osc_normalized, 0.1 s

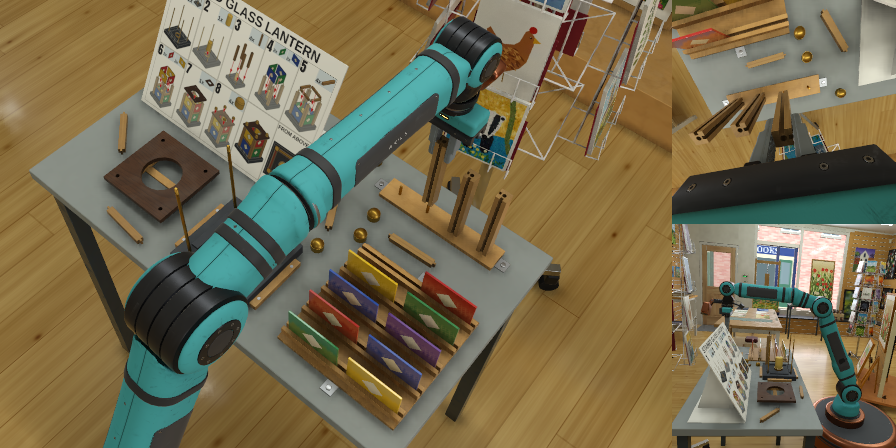R 862 -56 186, 0 0 -100, 1 100 0, 21. Camera 78 -397 1172, 46 32 -83, 62 -78 4

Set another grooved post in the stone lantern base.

[-0.072, 0.049, 0.120, 0.000, -0.001, 0.088, 0.99]
